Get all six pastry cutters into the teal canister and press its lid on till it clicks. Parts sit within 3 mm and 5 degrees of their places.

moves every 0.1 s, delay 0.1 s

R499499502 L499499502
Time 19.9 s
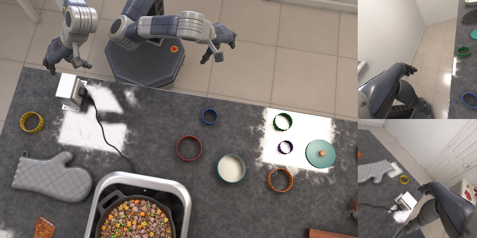C575 R416734353508599493401507488096t515488623i521606624m504606625r487607622l472604602e398705423 L534739370498600491417493445096t515512623i521394624m504394625r487393622l472396602e459736387

L500499502
L502499502499499498500
L504498502499497496500e498501501
L507496503498495493500e495500502
R499500503 L510495504497494490500e494502503
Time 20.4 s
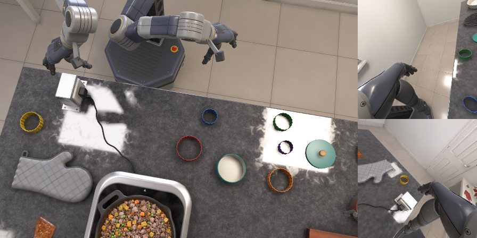C575 R416734353508599494401507488096t515488623i521606624m504606625r487607622l472604602e398705423 L537738370505599489419498442096t515512623i521394624m504394625r487393622l472396602e458736387

L513494505496492487500e492502504
L516492506496491484500e490501505
L518489506495491482500e489504506
L519485506493491479500e490504506
L519482505492491476500e487504508
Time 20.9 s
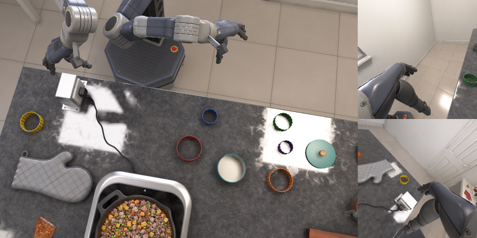C575 R416734353508599494401507488096t515488623i521606624m504606625r487607622l472604602e398705423 L546734372533593484430513430096t515512623i521394624m504394625r487393622l472396602e454736389

L517478504491492474500e486504509
L515474501490495473500e487506509
L513471498488498472500e486506510
L509469494487501471500e483503512
L503467489487505470500e484505513
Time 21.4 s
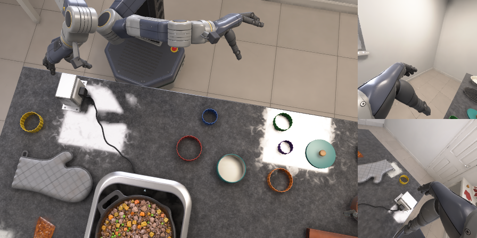C575 R416734353508599494401507488096t515488623i521606624m504606625r487607622l472604602e398705422 L557719371575560474448529419096t515512623i521394624m504394625r487393622l472396602e446738394

L497467483486510471500e484507514
L490469477486515473500e484506515
L483473471486520476500e485506515
L476479466487525480500e485506516
L469487462488528485500e485506517
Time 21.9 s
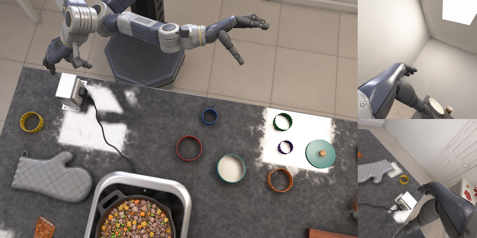C575 R416734353508599494401507488096t515488623i521606624m504606625r487607622l472604602e398705423 L553701357581509442443536426096t515512623i521394624m504394625r487393622l472396602e437740402

L463496460490531490500e487507517
L458505459495533494500e489507516
L451510457503533495500e490506515
L446513455510532494500e493503511
L443517456513531496500e493499509
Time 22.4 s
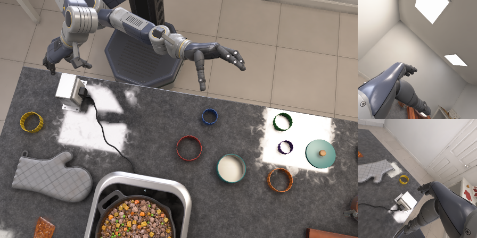C575 R416734353508599494401507488096t515488623i521606624m504606625r487607622l472604602e398705423 L524703328527497404414544474096t515512623i521394624m504394625r487393622l472396602e428743412

L442524462515530499500e495500507
L443530469516528501500e496500506
L446534477517525502500e496499506
L448536485518523504500e496499506
L453538492518521505500e497499504
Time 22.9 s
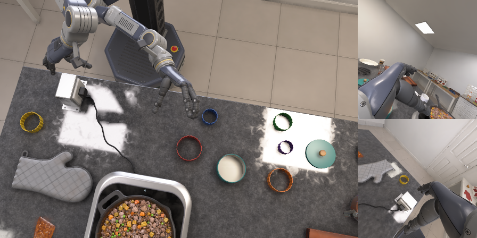C575 R416734353508599494401507488096t515488623i521606624m504606625r487607622l472604602e398705423 L495720312481524405414542528096t515512623i521394624m504394625r487393622l472396602e426743415

L458537498518518506500e497499504
L462534503518515506500e497499504
L468532507517513505500e498499503
L473528509515511504500e498498502
L477524510513508504500e498499503
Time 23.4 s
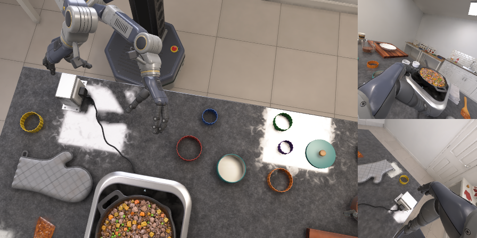C575 R416734353508599494401507488096t515488623i521606624m504606625r487607622l472604602e398705423 L472741313451549428424517563096t515512623i521394624m504394625r487393622l472396602e424743418

L481520510512506503500e499499502
L486516509510505502500e500499500
L491511507507504502500e500499499
L494505505504502501500e500500500
L498501503e500500500
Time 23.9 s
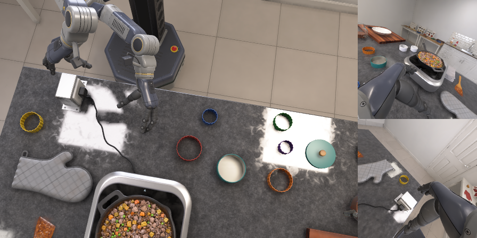C575 R416734353508599494401507488096t515488623i521606624m504606625r487607622l472604602e398705423 L464751317441557443430500572096t515512623i521394624m504394625r487393622l472396602e423742420

hold
L500499501
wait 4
L499498503
hold
hold
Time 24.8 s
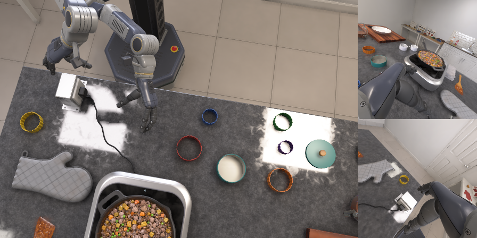C575 R416734353508599494401507488096t515488623i521606624m504606625r487607622l472604602e398705423 L464751318441558443430500572096t515512623i521394624m504394625r487393622l472396602e423742420

hold
Le505513498
L500499501e513531496
Le519540496
Le523540496
L500499502e526537495
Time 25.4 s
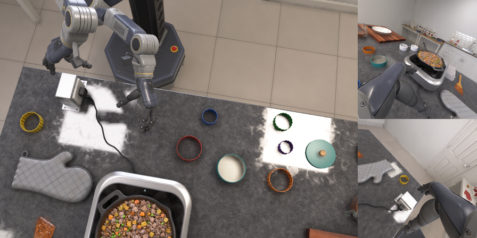C575 R416734353508599494401507488096t515488623i521606624m504606625r487607622l472604602e398705423 L463751317442558443430500572096t515512623i521394624m504394625r487393622l472396602e428753419

Le528534495
Le529531495
Le530528495
Le531524495
Le532521495
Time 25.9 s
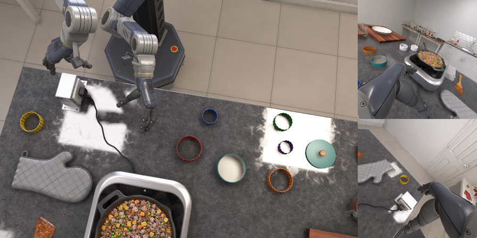C575 R416734353508599494401507488096t515488623i521606624m504606625r487607622l472604602e398705423 L464751318442558443430500572096t515512623i521394624m504394625r487393622l472396602e443772417

Le532518495
Le531516495
Le531513495
Le531511495
Le530508496
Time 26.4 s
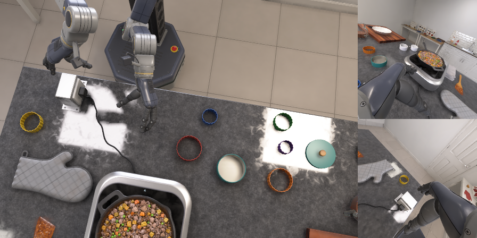C575 R416734353508599494401507488096t515488623i521606624m504606625r487607622l472604602e398705423 L464751318442558443430500572096t515512623i521394624m504394625r487393622l472396602e464783414

Le526506496
hold
hold
hold
L499499502
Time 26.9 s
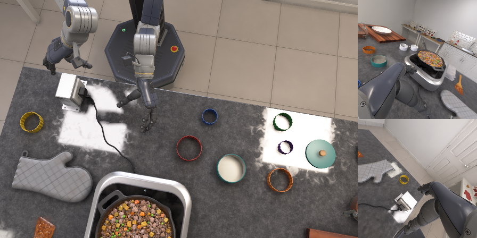C575 R416734353508599494401507488096t515488623i521606624m504606625r487607622l472604602e398705423 L464751318442558443430500572096t515512623i521394624m504394625r487393622l472396602e471785413

hold
hold
Ri498500500m500488501r500494501l500499500
Ri496500500m500457488r500467498l502482507
Ri495500500m502441464r502438474l505451500
Rm502454454r502444453l507437475
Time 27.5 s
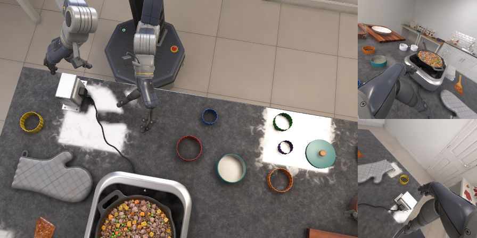C575 R416734353508599494401507488095t515488623i519606624m504591625r487597623l472600604e398705423 L464751318441558443430500572096t515512623i521394624m504394625r487393622l472396602e471785413

Ri498500500m502479464r503467451l505454453
Rm501495484r502492471l503482460
Rm500498493l500499479
Rm500499495l501500496
R498504501r500501496l501501496
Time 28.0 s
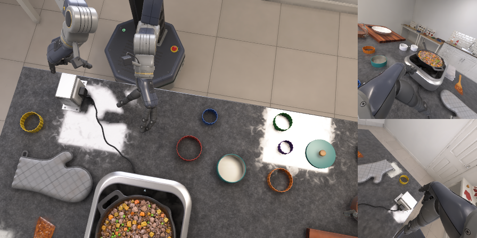C575 R416734353508599494401507488072t515488623i516605624m506544578r490539570l478538563e398705423 L464751318441558443430500572096t515512623i521394624m504394625r487393622l472396602e471785413

R495513501498499500500
R489523498496499499500r500500498l500500499
R479530494494498498500r500500499l500500499
R470532491491496498500
R463532489489495498500
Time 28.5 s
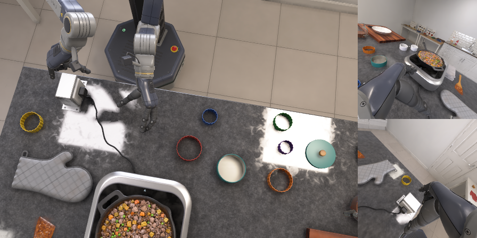C575 R409746350510599486402508485072t515488623i516605624m506543574r490540567l479539560e381715421 L464751318441558443430500572096t515512623i521394624m504394625r487393622l472396602e471785413

R460531488488495498500e449524509
R459530487487495498500e451523513
R459529486486495498500l500500501e455524517 L500499502500500501500
R458529486486495497500
R458529485487494497500 L500499501
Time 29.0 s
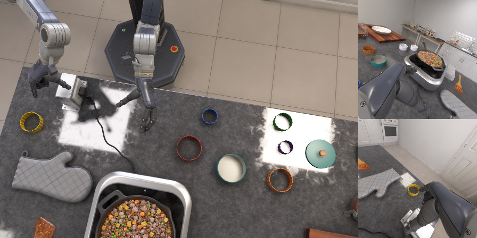C575 R390761342515593466404506474072t515488623i516605624m506543574r490540566l479539559e359726426 L463751318441558443430500572096t515512623i521394624m504394625r487393622l472396602e471785414

R458529485486494498500
R459531486486495498500e473525523
R460533486487495498500
R463533487488495498500
R469534490490496498500
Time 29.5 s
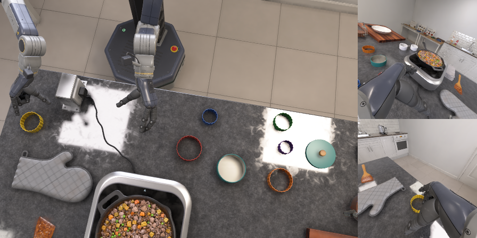C575 R365780331525580445408503462072t515488623i516605624m506543574r490540566l479539560e341744441 L463751318441557443430499572096t515512623i521394624m504394625r487393622l472396602e471785413

R477532492492498499500e497519512
R485527495495499500500
R492520498497499500500
R497512500
R499506501
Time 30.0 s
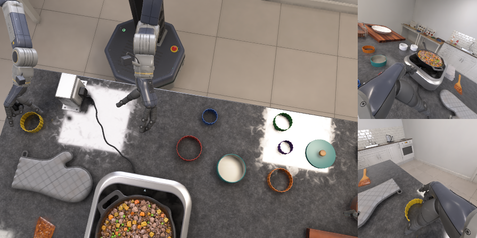C575 R356794327529573438409500458072t515488623i516605624m506543574r490540566l479539560e340751445 L463751318441557443430499572096t515512623i521394624m504394625r487393622l472396602e471785413

hold
hold
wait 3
R501498502
hold
hold
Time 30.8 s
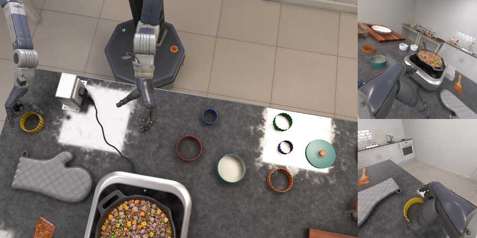C575 R356795327529573438409500458072t515488623i516605624m506543574r490540566l479539560e340752445 L463751318441557443430499572096t515512623i521394624m504394625r487393622l472396602e471785413

hold
R500506501
R501513501
R502514502
R501511502
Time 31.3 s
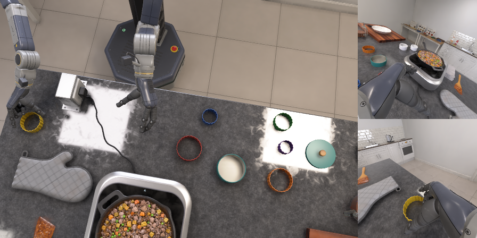C575 R356799327529573438409500458072t515488623i516605624m506543574r490540566l479539560e341753445 L463751318441557443430499572096t515512623i521394624m504394625r487393622l472396602e471785413

R500505501
R500501501
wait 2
Rt500508501i499492501
Rt500512501i499489501
Rt500512501i500488501
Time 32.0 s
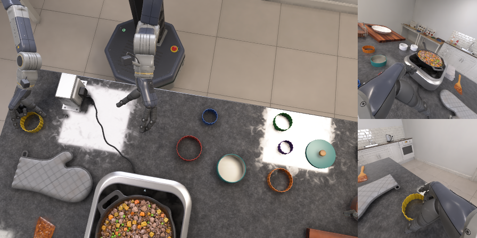C575 R356801327529573438409500458065t515492624i515601625m506543574r490540566l479539560e342755445 L463751318441557443430499572096t515512623i521394624m504394625r487393622l472396602e471785413

Rt500513500i500488500
Rt500504501i500495501r500500499l500500499
Rt500508501i500492501m500500498r500500498l500500498
Rt500513501i501487501m500500497r500500497l501500497
Rt500514500i501486500m500500497r500500497
R501494502m500500497r500500497l501501497
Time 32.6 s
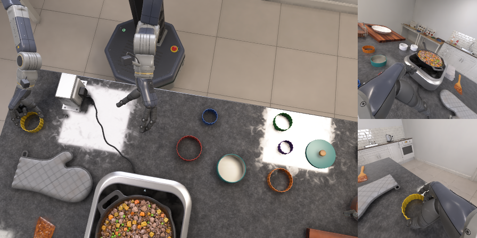C575 R356801328529573438409500458050t515502625i515591626m506543572r490540564l479539558e342755445 L463751318441557443430499572096t515512623i521394624m504394625r487393622l472396602e471785413

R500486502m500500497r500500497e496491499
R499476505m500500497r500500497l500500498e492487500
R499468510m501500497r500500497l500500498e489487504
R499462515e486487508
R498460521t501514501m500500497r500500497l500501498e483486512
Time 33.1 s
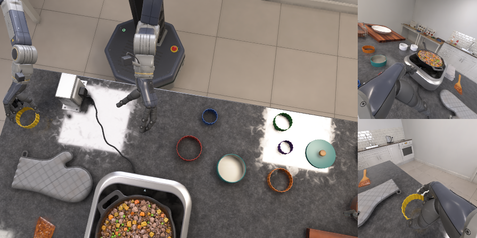C575 R356790330529573438409500458050t515502624i515590625m506543567r491540560l479540554e338750447 L463751318441557443430499572096t515512623i521394624m504394625r487393622l472396602e471785414

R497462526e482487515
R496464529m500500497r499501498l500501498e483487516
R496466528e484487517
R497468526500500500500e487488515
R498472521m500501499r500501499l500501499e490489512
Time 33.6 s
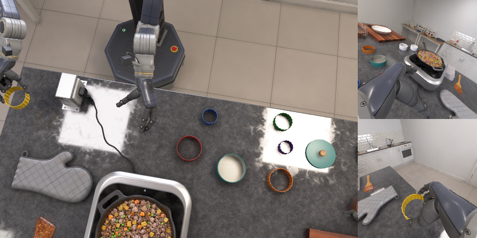C575 R354768346528573438409500458050t515502625i515591625m507543564r490541557l478541552e327742458 L463751318441557443431499572096t515512623i521394624m504394625r487393622l472396602e471785413

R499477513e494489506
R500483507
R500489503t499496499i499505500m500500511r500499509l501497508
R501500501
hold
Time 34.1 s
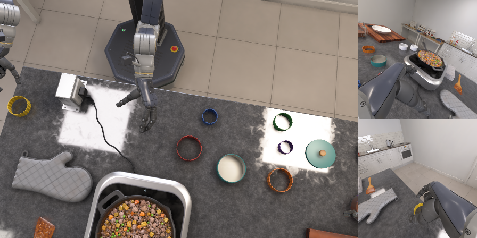C575 R353760349528573438409500458035t515512625i515581626m507543568r490540561l479540555e325738460 L463751318441557443430499572096t515512623i521394624m504394625r487393622l472396602e471785413

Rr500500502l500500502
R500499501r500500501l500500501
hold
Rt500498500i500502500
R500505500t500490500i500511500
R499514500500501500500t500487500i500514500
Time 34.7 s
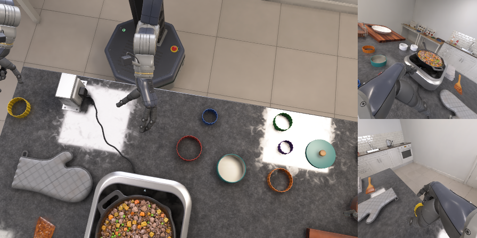C575 R353762349528573438409500458046t515505625i515588626m507544574r490540566l479539560e325740460 L463751318441557443430499572096t515512623i521394624m504394625r487393622l472396602e471785413

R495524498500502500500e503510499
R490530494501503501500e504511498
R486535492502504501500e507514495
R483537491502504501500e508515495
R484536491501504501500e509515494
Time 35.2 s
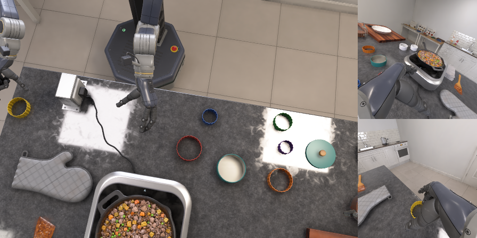C575 R347778346525575438407500463062t515494624i515600626m507544574r490540566l479539560e327745459 L463751318441557443430499572096t515512623i521394624m504394625r487393622l472396602e471785413

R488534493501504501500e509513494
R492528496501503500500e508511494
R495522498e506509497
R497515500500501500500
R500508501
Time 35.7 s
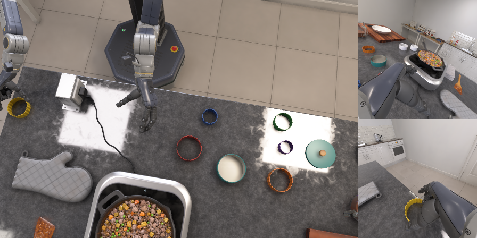C575 R342794342521576438405500468062t515494624i515600626m507544574r490540566l479539560e331752457 L463751318441557443430499572096t515512623i521394624m504394625r487393622l472396602e471785414

hold
R500500501
R500499501
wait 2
R500504501
R500511501
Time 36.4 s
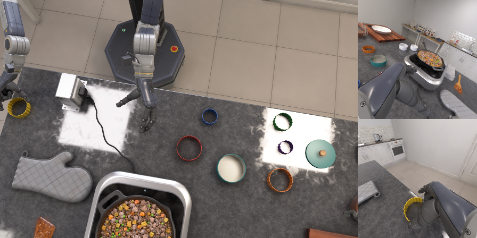C575 R342796342521576438405500468062t515494624i515600626m507544574r490540566l479539560e331753457 L463751318441557443430499572096t515512623i521394624m504394625r487393622l472396602e471785414

R500513501
R501511501
R501506501
hold
hold
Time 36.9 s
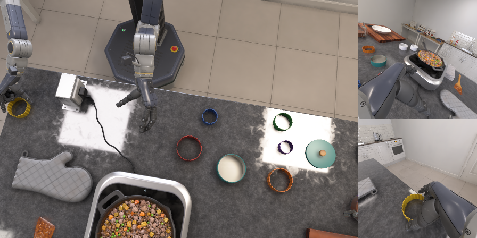C575 R342802342521576438405500468062t515494624i515600626m507544574r490540566l479539560e333756457 L463751318441557443430499572096t515512623i521394624m504394625r487393622l472396602e471784414

Rt500502500
Rt500510500i500492500
Rt500512500i500490500
Rt500511500i500490500
Rt501500500i500502500
Rt501504501i501496501m500499499r500500499l500500499
Rt501509501i501490502m500500497r500500497l501500497
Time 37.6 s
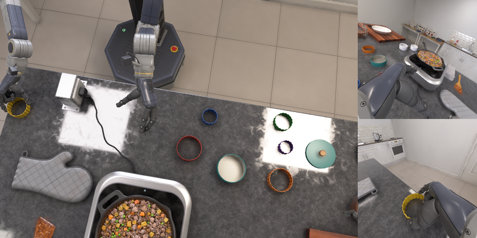C575 R342802342521576438405500468052t515502624i515594625m507544574r490540566l479539560e333756457 L463751318441557443430499572096t515512623i521394624m504394625r487393622l472396602e471785414

Rt500512500i501487501
Rm500500497r500500497
R502495500t499512500i500488501m500500497r500500497l501500497
R505489497m500500497e500492493
R512486491t500512501m500500497r500500497e504490485
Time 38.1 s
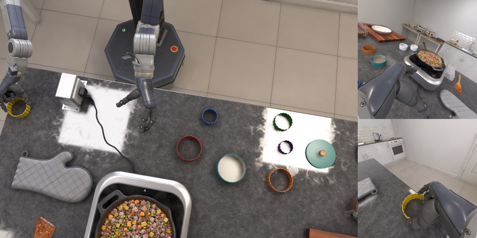C575 R342801342521576438405500468050t515503624i515592626m507544570r490540562l479539556e333756457 L463751318441557443430499572096t515512623i521394624m504394625r487393622l472396602e471785414

R520487485t501512501m500500497r500500497l500500498e511492479
R527489479e517492474
R529490476500500501500m500500497r500501498l500501498e522492470
R529493477e524494472
R525495480e523495476
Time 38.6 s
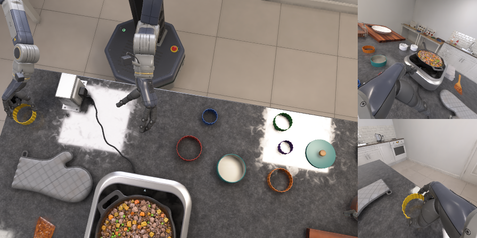C575 R355794331521576438405500468050t514503625i515593626m507544565r491540558l479539553e342750443 L463751318441557443430499572096t515512623i521394624m504394625r487393622l472396602e471785414

R519496486m500501498r499501499l500501499e518496482
R512496492e513497488
R506496496e508498493
Rr500501499l500501499e504499496
hold
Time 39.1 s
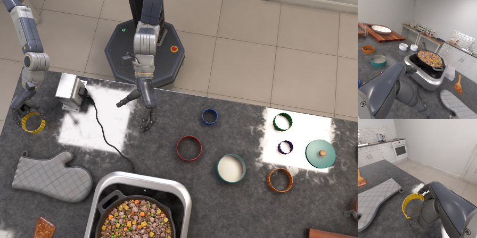C575 R362793325521576438405500468051t515503625i515593626m507545563r490541557l479541552e347749438 L463751318441557443430499572096t515512623i521394624m504394625r487393622l472396602e471784414

hold
Rr500501499
hold
R501497502
R501490502
R502482503
R505474506
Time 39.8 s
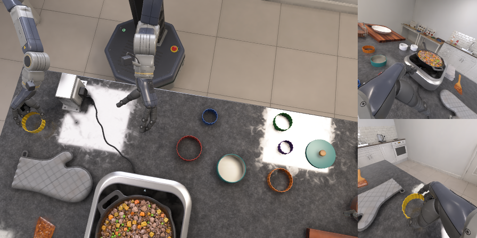C575 R363790325520576438405499468051t515503625i515593626m507545563r490542556l478541551e347748438 L463751318441557443430499572096t515512623i521394624m504394625r487393622l472396602e471785414

R509467508e495486499
R512461510e495483498
R513461511e496483498
R511466510e498485497
R509471508e499487497
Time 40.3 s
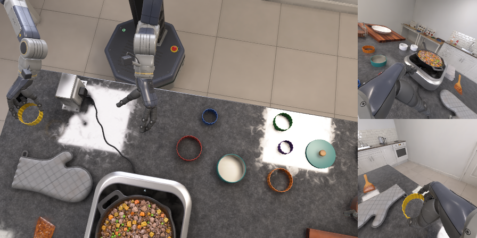C575 R368771329520576438405499468051t515503625i515593626m507545563r490542556l478541551e344739437 L463751318441557443430499572096t515512623i521394624m504394625r487393622l472396602e471785414

R506478506
R504484503
R502489502
R501493502
hold
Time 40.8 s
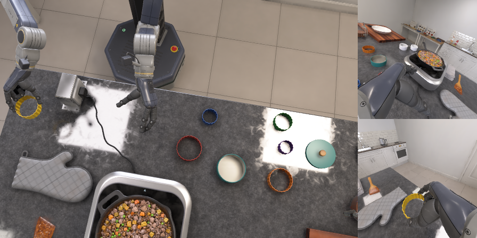C575 R371762331521576438405500468051t515503625i515593626m507545563r490542556l478541551e343736437 L463751318441557443430499572096t515512623i521394624m504394625r487393622l472396602e471785413

hold
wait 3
R500500501t502511500
hold
hold
hold
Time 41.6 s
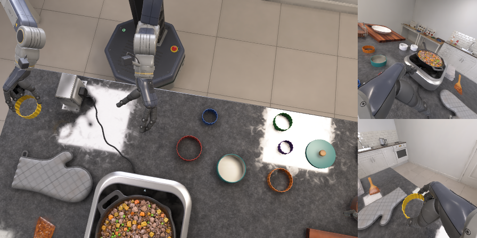C575 R371762331521576438405500468050t516503625i515593626m507545563r490542556l478541551e343736437 L463751318441557443430499572096t515512623i521394624m504394625r487393622l472396602e471785413

hold
B500503501
B501509503
R501499501 B503517505
Rt500511500 B504525507
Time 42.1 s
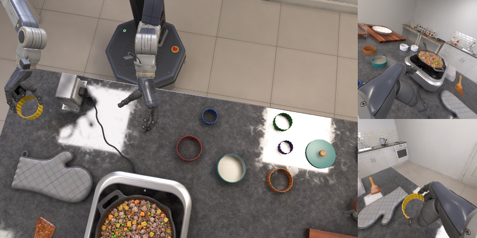C575 R373761330521576438406500467051t516503625i515593626m507545563r490542556l478541551e345736435 L466750317442558443430500571096t515512623i521394624m504394625r487393622l472396602e473785413

B504533510
B505540512
B506546513
B506552515
B507556517
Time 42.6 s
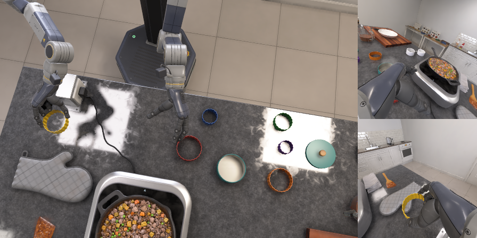C575 R400762316524576439407500463051t516503625i515593626m507545563r490542556l478541551e365736422 L493751307444557440427500568096t515512623i521394624m504394625r487393622l472396602e493785404

Rt499512500 B507560518
B507562518
B508564518
B508565519
B508565519
